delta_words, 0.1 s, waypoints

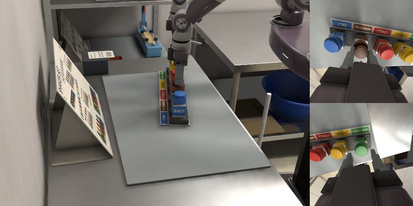R 105 642 1571, -1 100 -1, -4 1 100, 56. L 105 659 1310, -1 100 0, 2 0 100, 40. Base. Camera 796, 1 51 86, 100 -2 0

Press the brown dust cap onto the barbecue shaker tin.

R right 0 tipaway 1 L down 4 near 3 tipaway 0 close 10 B499500500
